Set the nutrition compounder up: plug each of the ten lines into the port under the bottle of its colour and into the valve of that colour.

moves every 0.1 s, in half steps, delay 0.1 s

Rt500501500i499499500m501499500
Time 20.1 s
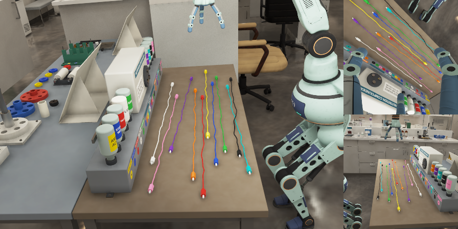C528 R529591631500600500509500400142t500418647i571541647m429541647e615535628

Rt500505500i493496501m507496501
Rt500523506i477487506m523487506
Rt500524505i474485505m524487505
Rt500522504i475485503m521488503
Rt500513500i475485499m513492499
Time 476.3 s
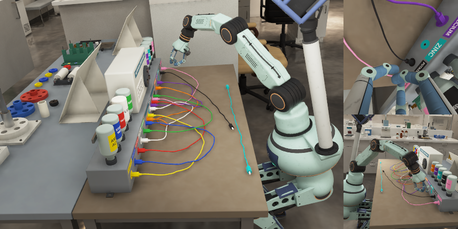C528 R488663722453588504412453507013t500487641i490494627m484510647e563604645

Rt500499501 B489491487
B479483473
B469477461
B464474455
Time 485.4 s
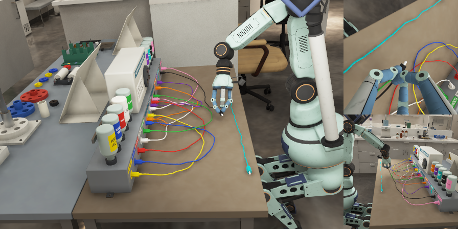C528 R539671584487586450410468469005t500494646i489495626m493513649e621572611

R463494545505538494500
R466494544504538495500
R465496546504538495500
R466498544504536495500
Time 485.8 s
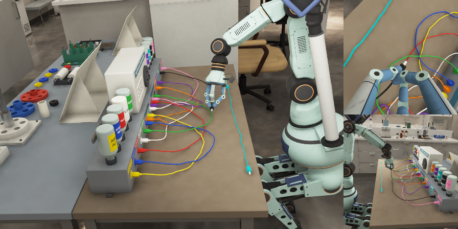C528 R531670595478588458404473495005t500494646i489495626m493513649e620572611

R466498542502536494500
R466498542501538496500
R466498542501538496500
R467498543500538497500
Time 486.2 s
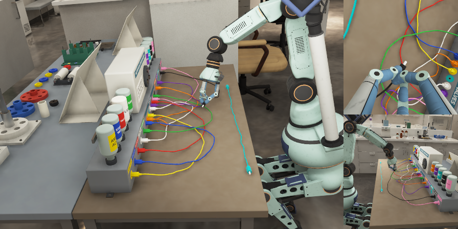C528 R523669604471590466405477521005t500494646i489495626m493513649e616573611

R467500543500538497500
R467498543500538497500
R467500540498538499500
R464498543498538499500
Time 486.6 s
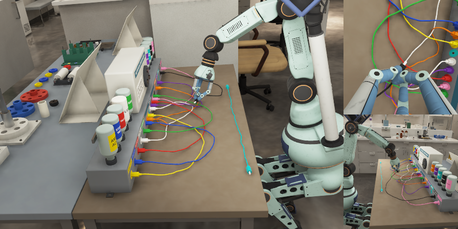C528 R516669614466590475414480547005t500494646i489495626m493513649e613574611

R464500543498536499500
R463500545497538500500
R464500543496538502500
R463500545496538502500
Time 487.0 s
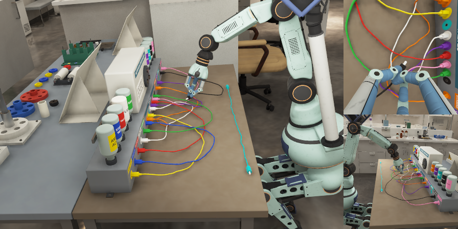C528 R508669624460590483431482570005t500494646i489495626m493513649e608575612

R459500547496538502500
R458500548495538504500
R455500552494536505500
R453502552495536506500
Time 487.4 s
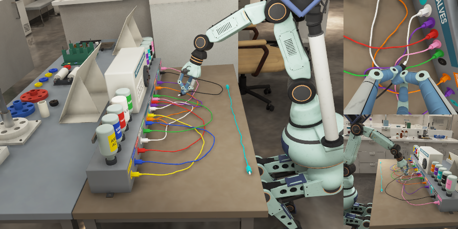C528 R499669634456589492454485587005t500494646i489495626m493513649e602577615

R447506555495536506500
R443506555494536508500
R441510548495530506500
R442514536495522506500
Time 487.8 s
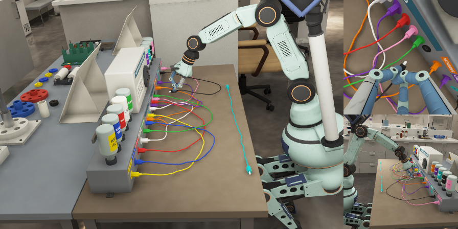C528 R487670646451587500479488597005t500494646i489495626m494513649e593581618

R447518523498514506500
R457518510
R476512502
hold
